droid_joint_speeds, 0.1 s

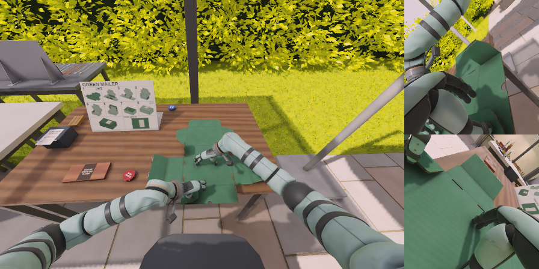R joints 43 19 -38 73 90 -78 -30, 480 -21 13, 1 3 -100, 7 100 3, 81, tips 13 -11 102, 18 89 104, 3 90 105. L joints 22 38 -54 122 43 -55 24, 326 18 38, 12 -21 -97, -48 84 -24, 45, tips 13 -10 105, 18 -68 105, 3 -68 105. Torso joints 290. Base. Head 0 42. Camera 112 0 619, 69 0 -72, 0 -100 0

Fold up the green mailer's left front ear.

[0.00, 0.00, 0.00, 0.01, 0.00, 0.00, 0.01, 0.10, 0.000, 0.000, 0.000, 0.000, 0.000, 0.000, 0.000, 0.000, 0.000, -0.28, -0.25, 0.20, 0.37, -0.47, -0.66, 0.63, 0.43, 0.000, 0.000, 0.000, 0.000, 0.000, 0.000, 0.000, 0.000, 0.000, 0.000, 0.000, 0.000, 0.00, 0.00, 0.00]
